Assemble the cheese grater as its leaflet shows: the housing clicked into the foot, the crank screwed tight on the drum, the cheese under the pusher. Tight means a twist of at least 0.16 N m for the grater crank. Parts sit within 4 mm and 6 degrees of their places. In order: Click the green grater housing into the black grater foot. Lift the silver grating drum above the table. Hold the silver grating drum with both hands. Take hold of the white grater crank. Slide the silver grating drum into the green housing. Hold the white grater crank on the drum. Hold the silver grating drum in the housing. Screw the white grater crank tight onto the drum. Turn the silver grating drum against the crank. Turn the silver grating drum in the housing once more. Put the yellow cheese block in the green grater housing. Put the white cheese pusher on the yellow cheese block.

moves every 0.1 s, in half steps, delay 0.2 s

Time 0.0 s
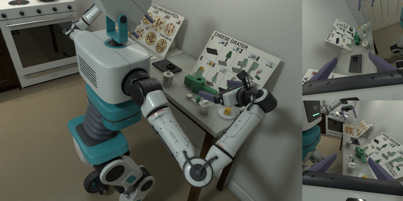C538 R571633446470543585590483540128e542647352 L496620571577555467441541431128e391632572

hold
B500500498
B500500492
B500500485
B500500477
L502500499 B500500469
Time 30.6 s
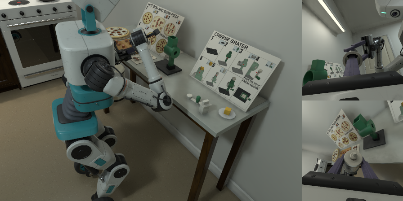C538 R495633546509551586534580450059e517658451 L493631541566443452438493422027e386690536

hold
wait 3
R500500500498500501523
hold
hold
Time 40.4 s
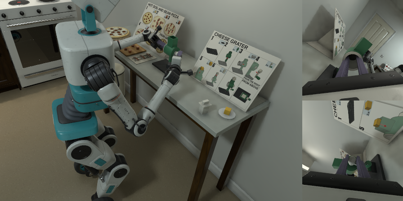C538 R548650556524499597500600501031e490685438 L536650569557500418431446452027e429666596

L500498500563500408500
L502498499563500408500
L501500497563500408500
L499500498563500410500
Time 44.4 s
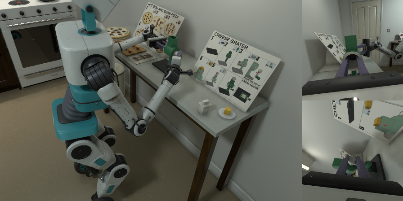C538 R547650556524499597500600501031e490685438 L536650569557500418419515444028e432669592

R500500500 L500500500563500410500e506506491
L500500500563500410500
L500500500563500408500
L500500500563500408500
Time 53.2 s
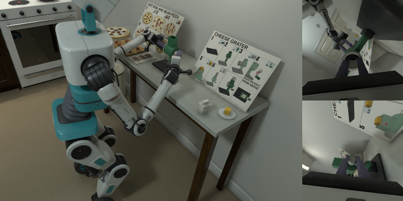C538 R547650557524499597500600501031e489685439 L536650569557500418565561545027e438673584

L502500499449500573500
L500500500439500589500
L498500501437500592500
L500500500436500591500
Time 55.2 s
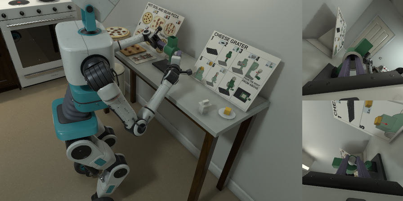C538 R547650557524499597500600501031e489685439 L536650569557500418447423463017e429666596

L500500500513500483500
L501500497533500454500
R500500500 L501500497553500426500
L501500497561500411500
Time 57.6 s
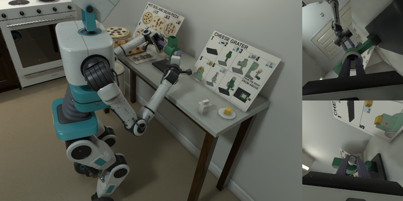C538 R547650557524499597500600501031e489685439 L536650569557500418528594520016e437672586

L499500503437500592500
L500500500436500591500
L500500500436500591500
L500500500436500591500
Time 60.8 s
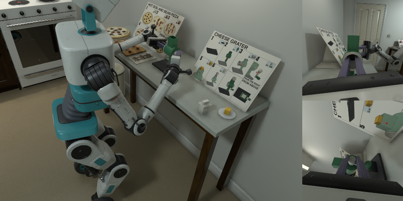C538 R546650557524499597500600501031e489685439 L536650568557499418420476444018e431668592

L500500500554500423500e506506491
L500500500563500410500
L500500500564500409500
L500500500563500410500
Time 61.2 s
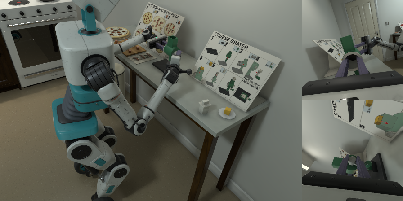C538 R546650557524499597500600501031e489685439 L536650569557500418423534446028e433670591

L500500500563500410500
L500500500563500408500
R499502498499500503490 L501500502563500410500
L501500502551500427500
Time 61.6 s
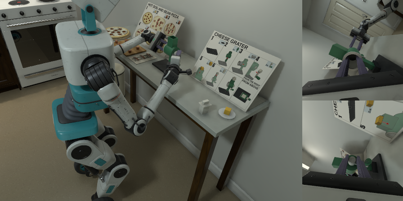C538 R546650557524498597501600502031e489685439 L536650568557500418475595483027e435671588

R500502500498500504490 L501500502538500444506
L499500498525500461500
L500500500516500476500
L500500500509500488500
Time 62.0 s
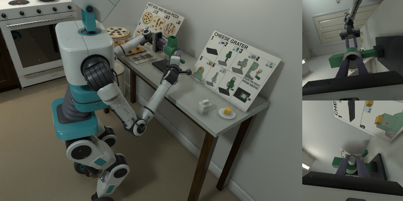C538 R546650557524498597501600502031e489685439 L536650569557500418509599506027e437672586

hold
R500500500496500505500
hold
hold
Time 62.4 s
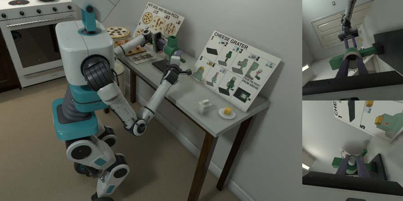C538 R547650557524499597501600501031e489685439 L536650569557500418513599509027e437672586

hold
R499500498500498500515 L500500500503500498490
hold
L500500500
hold
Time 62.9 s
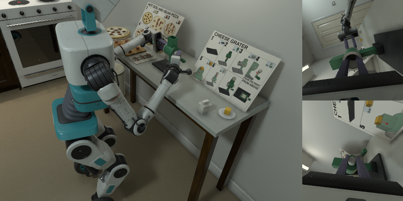C538 R546650557524499597501600501031e489685439 L536650569557500418514599509027e437672586

hold
R500502500
R499502491 L493500511
R493502474 L478500532
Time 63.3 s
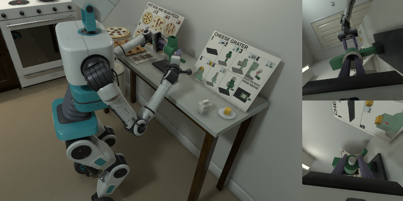C538 R546650557524499597500600501046e489685439 L536650569557500418514598510017e437672586

R496500458496500498504 L463500551498498501540
R504498453492498491500 L456498562498498504540
R516494450485496483500 L453494569496496512540
R527492441480494479500 L451486574492490521540
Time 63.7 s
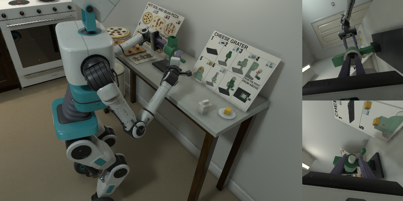C538 R546650551524501597502600499050e489686432 L530650577558500418513599510017e432670590

R530492435478492476500 L456482566489486528540
R534494433477492474500 L470480551487484529540
R537496433475492475500 L484480535485484530540
R538498435475492475500 L495480522485484530535
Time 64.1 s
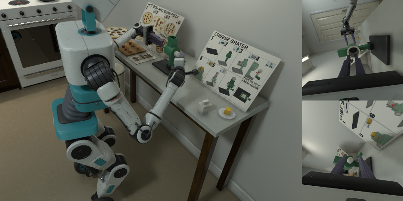C538 R553648536520513597521596482050e500679420 L520646592565506424493600502025e424667596

R540502436476492472500 L503478512485482530500
R540506436476494472500 L508476505485482530500
R542508435475494475500 L510478501484484528500e480484517
R544510434475494475500 L512478497484484528500e483482518
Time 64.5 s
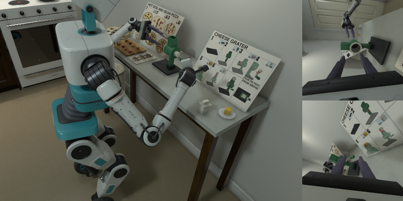C538 R560649523519525595539587469050e507670409 L520642596571513431474596491060e419665600

R546510432475494475500 L513478494484484528500
R546512432475494475500 L512478493485482530500
R547512431475494475500 L510478494485482530500
R548512433475494475500 L509480495484484528500
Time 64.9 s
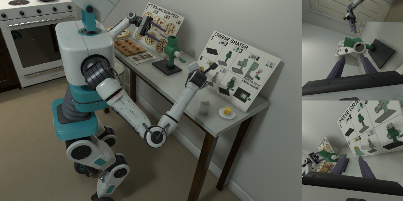C538 R570650509521539590556571457050e511662401 L522637595576522438456586476060e416661604

R550514432475494475500 L507480496484484528500
R550514432476494472500 L502480496485484530500
R549516430476494472500 L498480497485484530500
R550516428475494475500 L495480496485484530500
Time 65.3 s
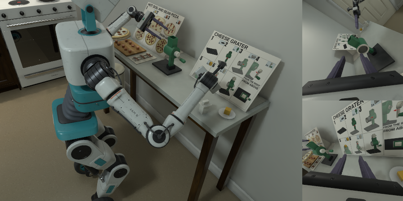C538 R580653494525550583570550449050e513655395 L524633594577532445442571460060e416654608

R551520427475494475500 L493480497485484530500
R551524427474494473500 L488480496485486530500
R547530427475494475500e491492482 L485480498485486530500
R540538431479494477500 L483480499485486530500
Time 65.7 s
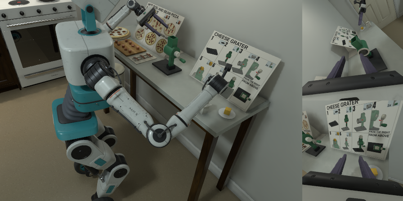C538 R593658476533560573581522446050e513650390 L522628593574546450433549445060e417646612

R534540440483496480500 L481480500485486530500
R525530452486498485500 L481480500486486527500
R515518470490498492500 L485484498489488521500
R507508489495500496500 L489488497492492517500
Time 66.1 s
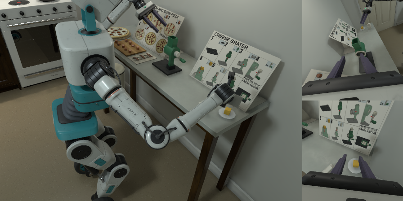C538 R600666463539563566585502447050e510650387 L519623593568556452431527433060e420638614

L493492500495496510500
hold
hold
L500500500500500500500
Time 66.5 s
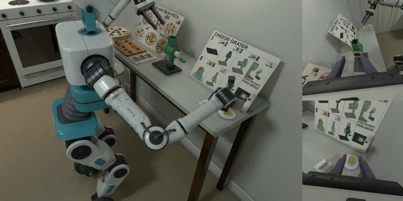C538 R601667461541564565585500447050e510649386 L517622592565560453432518429060e421636615

hold
R500506504500498500500
R502518511501496502500
R508528516501496502500
R510532517
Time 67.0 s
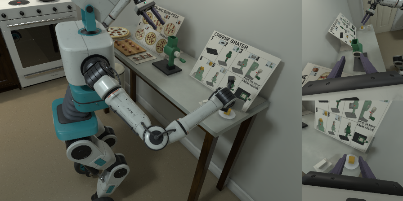C538 R601668462539564566586500449050e510650387 L517622592565560453432518429060e421635615

R510530517
R508524514
R506516510500500500474
R503510505
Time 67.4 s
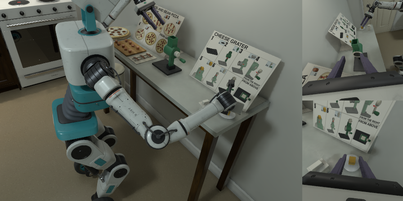C538 R603675466538564566586500450050e512652391 L517622592565560453432518429060e421635615

hold
hold
hold
hold
hold
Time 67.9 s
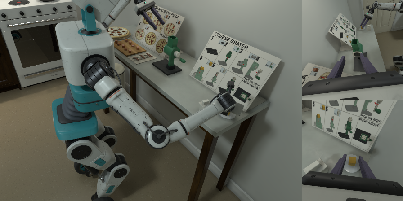C538 R603676467538564566586501450050e512653391 L517622592565560453432518429060e421636615

hold
hold
R500482500
R498464504500498500496
